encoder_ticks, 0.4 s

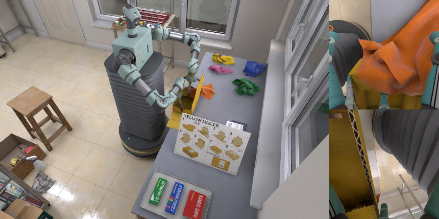R joints 60 21 -91 105 106 -100 -32, 332 -23 775, -26 8 -96, -81 53 26, 142, tips 0 -109 127, 96 55 129, -95 55 129. L joints 74 30 -97 108 106 -110 -33, 430 151 825, 0 17 -98, 86 51 9, 142, tips 0 92 141, 79 -46 141, -84 -49 137. Torso joints 385. Base. Camera 752 -1170 2036, -27 61 -75, 93 37 -3
2735,2281,1012,3244,3258,912,1680,142,0,-109,127,96,55,129,-95,55,129,2887,2389,946,3280,3252,795,1678,142,0,92,141,79,-46,141,-84,-49,137,385,0,0,2048

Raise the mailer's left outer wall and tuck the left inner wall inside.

2709,2288,1034,3186,3312,927,1587,142,0,-100,134,95,54,129,-97,56,127,2916,2331,835,3209,3307,719,1796,142,0,92,140,80,-46,141,-80,-45,141,385,0,0,2048
